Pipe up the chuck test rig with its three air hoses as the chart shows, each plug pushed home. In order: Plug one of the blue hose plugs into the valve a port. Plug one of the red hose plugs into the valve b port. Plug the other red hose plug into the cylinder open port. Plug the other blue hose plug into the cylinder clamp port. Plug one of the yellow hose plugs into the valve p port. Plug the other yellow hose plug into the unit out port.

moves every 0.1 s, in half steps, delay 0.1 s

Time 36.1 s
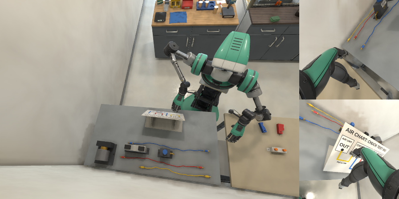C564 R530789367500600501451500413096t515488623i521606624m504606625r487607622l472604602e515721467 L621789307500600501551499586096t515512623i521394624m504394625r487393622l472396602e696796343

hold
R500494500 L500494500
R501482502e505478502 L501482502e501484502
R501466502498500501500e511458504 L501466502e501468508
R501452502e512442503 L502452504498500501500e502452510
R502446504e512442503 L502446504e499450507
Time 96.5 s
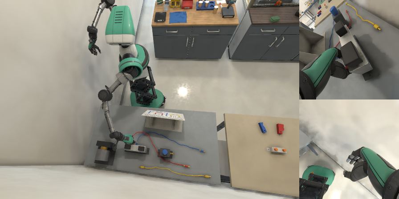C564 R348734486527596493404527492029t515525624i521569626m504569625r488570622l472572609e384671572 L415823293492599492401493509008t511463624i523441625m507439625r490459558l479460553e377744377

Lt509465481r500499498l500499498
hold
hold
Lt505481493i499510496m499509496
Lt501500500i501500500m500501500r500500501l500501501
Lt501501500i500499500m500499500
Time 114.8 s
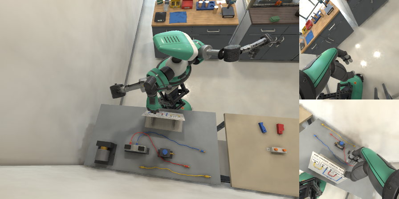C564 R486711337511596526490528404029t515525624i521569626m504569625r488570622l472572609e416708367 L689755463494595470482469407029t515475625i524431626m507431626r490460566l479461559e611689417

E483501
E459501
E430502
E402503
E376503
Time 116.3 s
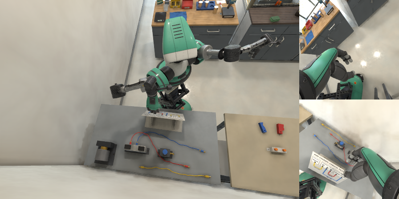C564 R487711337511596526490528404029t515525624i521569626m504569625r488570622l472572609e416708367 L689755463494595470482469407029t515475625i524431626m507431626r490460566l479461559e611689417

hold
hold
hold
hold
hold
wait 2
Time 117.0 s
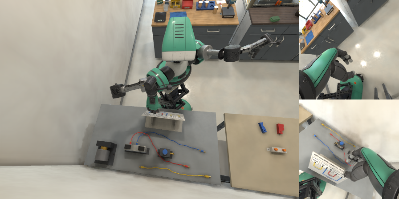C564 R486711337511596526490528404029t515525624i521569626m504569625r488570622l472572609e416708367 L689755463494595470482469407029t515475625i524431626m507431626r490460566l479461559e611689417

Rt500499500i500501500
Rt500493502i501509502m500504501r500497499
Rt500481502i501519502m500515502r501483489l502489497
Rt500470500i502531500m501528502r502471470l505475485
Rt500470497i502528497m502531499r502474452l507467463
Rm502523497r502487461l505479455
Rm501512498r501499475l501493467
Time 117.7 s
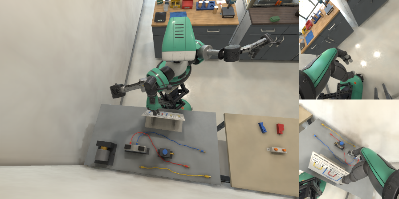C564 R486711337511596526490528404092t515493625i523602626m505599627r490539582l479540584e416708367 L689755463494595470482469407029t515475625i524431626m507431626r490460566l479461559e611689417

Rm501504499l500500488
Rr500501496l500501496
R502506494500502496500t500504501i500495501m500495500r500500498e496502508
R505524480499504488500t500509501i500490501m500489500e486504537
R508544464499508478500t500511501i500488501m500488500e479504565
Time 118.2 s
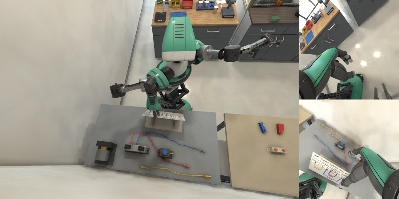C564 R487713336514595526490528404096t515490624i523602625m506604625r490540567l479539560e416708367 L689755463494595470482469407029t515475625i524431626m507431626r490460566l479461559e611689417

R510560450499510470500t500513500i500489500m500488500e479514567
R513570439498512466500t500512500i500489500m500488500e482524553
R517578433498514466500t500512500i500489500m500488500
R521580429496516466500t500514500i500489500m500488500
R523580427495514470500t500513500i500489500m500488500
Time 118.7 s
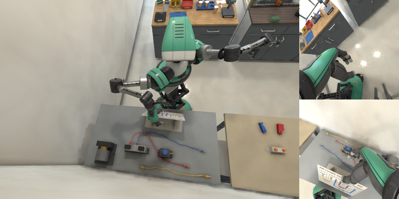C564 R492730322541588524489531406060t515509624i523584626m506584625r490540566l479539560e411712381 L689755463494595470482469407029t515475625i524431626m507431626r490460566l479461559e611689417

R525580427495514472500t500511500i500489500m500488500
R527580429495514476500t500509500i500493500m500495500
R529580429493512480500t500502500i500494500m500495500
R531578427491510486500t500502500i500496500m500497500
R533578426492508492500t500501500m500498500
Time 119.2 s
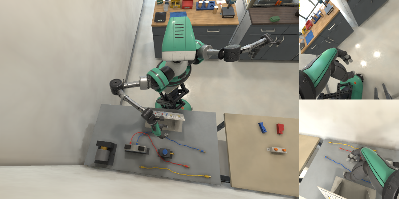C564 R500750302561577516486530406034t515522624i523571626m506572625r490540566l479539560e411714379 L689755463494595470482469407029t515475625i524431626m507431626r490460566l479461559e611689417

R535578428492506496500t501515497i499492498m500493498r500500498l500500498
R539576430490506502500t500502500i500500499m500499500r499500500l500500499
R541574430490504506500i500501500l500499500
R543576430491504512500i501504501r500500501l500500501
R545576432491502516500
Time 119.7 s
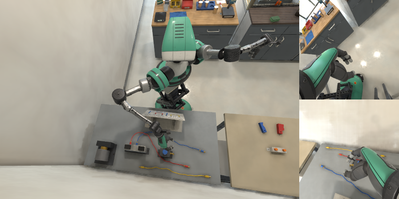C564 R509770283561578508482524405027t515526624i523568625m506568625r490540566l479539559e417717360 L689755463494595470482469407029t515475625i524431626m507431626r490460566l479461559e611689417

R547576434491502522500
R549576434491500526500
R551576436491500530500
R553576438492500534500
R553578440494500536500e601558433
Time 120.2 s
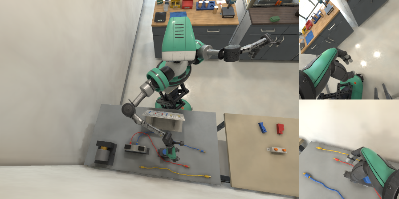C564 R521791266543590503479513403030t515525624i524569625m506569625r490540566l478539560e433730338 L689755463494595470482469407029t515475625i524431626m507431626r490460566l479461559e611689417

R553578440494500538500
R553572442494500538500
R550570450496502536500
R544560458497502532500
R535548468497500526500
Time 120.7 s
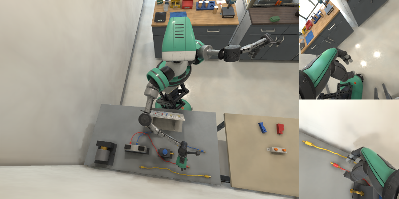C564 R533811251512599501476504403030t515525624i524569625m506569625r490540566l478539560e461744324 L689755463494595470482469406029t515475625i524431626m507431626r490460566l479461559e611689417

R523532479497500518500
R512516489498500510500
hold
hold
hold
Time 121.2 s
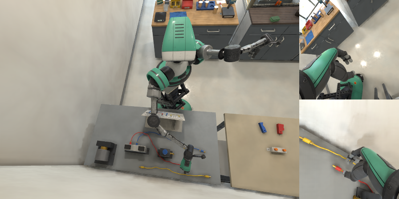C564 R537816247500600501476501403030t515525624i524569625m506569625r490540566l478539560e476748323 L689755463494595470482469407029t515475625i524431626m507431626r490460566l479461559e611689417

R502520500498502500500
R504540500
R506552502
R506550500498500498500
R504546500e518512503
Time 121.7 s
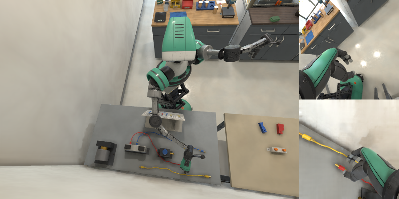C564 R537825247500600500475500403030t515525624i524569625m506569625r490540566l478539560e479751323 L689755463494595470482469407029t515475625i524431626m507431626r490460566l479461559e611689417

R500536500
R500526500
R498520500
R500512500
hold
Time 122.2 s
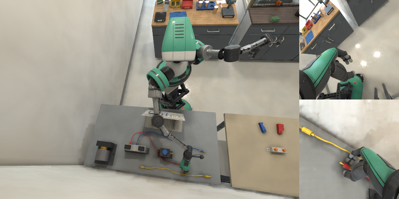C564 R538833247501600499475499403030t515524624i524569625m506569625r490540566l478539560e483754324 L689755463494595470482469407029t515475625i524431626m507431626r490460566l479461559e611689417

R500502502
Rt501500500
hold
Rt501503500i500497500m500497500
Rt501504500i500495500m500495500
Ri500495500m500495500
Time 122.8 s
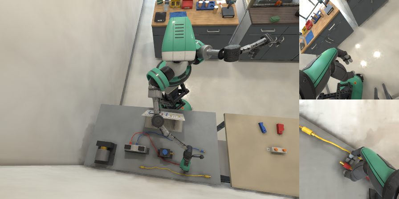C564 R538833247501600499475499403027t514526624i524568625m506567625r490540566l478539560e483754324 L689755463494595470482469407029t515475625i524431626m507431626r490460566l479461559e611689417

Rt500504500i500495500m500495500
Rt500504500i500495500m500495500
Rt500504500i500495500m500495500
Rt500505500i500494500m500495500
Rt500505500i500494500m500495500
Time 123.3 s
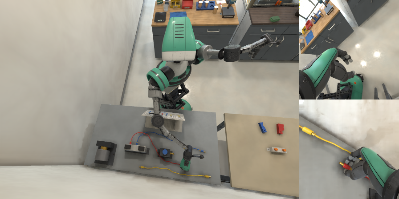C564 R538833247501600499475499403015t515530624i524560626m506560625r490540566l478539560e483754324 L689755463494595470482469407029t515475625i524431626m507431626r490460566l479461559e611689417

Rt500501500i500494500m500499500
Rt501504499i499498499m500498499
Rt501509497i499497498m500497498r500500498l500500498
Rt501514496i498496498m500495498r500500497l501500497
Ri499495498m500495498
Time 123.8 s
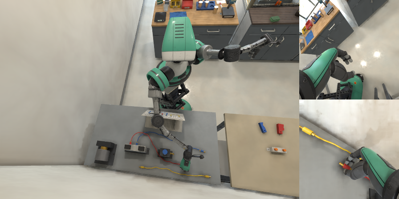C564 R538833247501600499475499403012t515531625i524557626m506558625r490540565l478539559e483754324 L689755463494595470482469407029t515475625i524431626m507431626r490460566l479461559e611689417

Ri499494498m499494498r500500497l501501497
Rr500500497
Rl500500498
Rr500500497l500500498
R500494500
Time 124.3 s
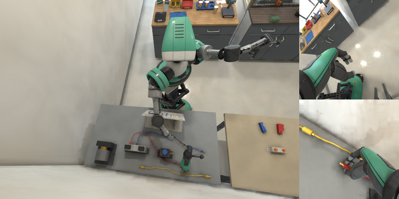C564 R538833247501600499475499403011t515531624i524557626m506557626r490540561l479540555e483754324 L689755463494595470482469407029t515475625i524431626m507431626r490460566l479461559e611689417

R500486500r500501497l500501498
R500470498
R500458500
R498448500m500494497r499501498l500501498
R500446500
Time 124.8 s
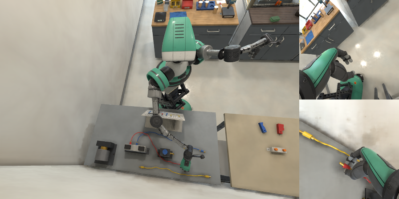C564 R538826247501600499475499403011t515531624i524557626m506558626r490541558l479541553e480752324 L689755463494595470482469407029t515475625i524431626m507431626r490460566l479461559e611689417

R500454500
R500464500r500502499
R500480500
hold
hold
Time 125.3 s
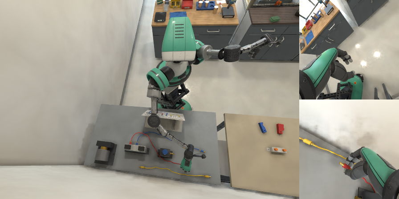C564 R538817247501600499475499403011t515531624i524557626m506557625r490543556l478542551e477748323 L689755463494595470482469407029t515475625i524431626m507431626r490460566l479461559e611689417

hold
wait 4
R494474504500496494500
R486446509497492488500
R474420511495490482500
R471410515493488478500e408458512
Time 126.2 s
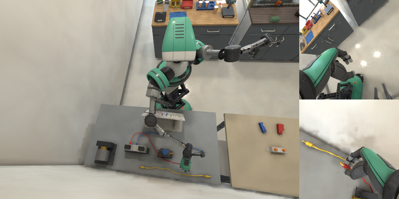C564 R536810248506600498479499402011t515531624i524557626m506557625r490543556l478542551e471746323 L689755463494595470482469407029t515475625i524431626m507431626r490460566l479461559e611689417

R465402518493488476500
R463402520497488478500
R461402524499490478500
R457404526497494478500
R451408528499496478500
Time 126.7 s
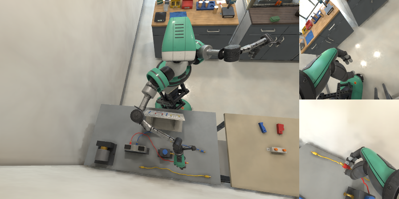C564 R528785253527596494488497401011t515531624i524557625m506557625r490543556l478542551e449736328 L689755463494595470482469407029t515475625i524431626m507431626r490460566l479461559e611689417

R445412533499498480500
R442416535501502482500
R438420537501506482500
R434422537501508484500
R430426539501510486500
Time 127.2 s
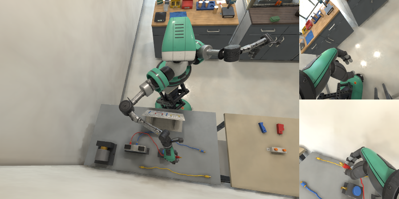C564 R514763262542590492486498401011t515531624i524557625m506557625r490543556l478542551e430726341 L689755463494595470482469407029t515475625i524431626m507431626r490460566l479461559e611689417

R428430539504512490500e451476566
R424434538504514492500e457486566
R420440536504516494500e463488566
R414446536506518498500e467484568
R411448534506522500500e473488563
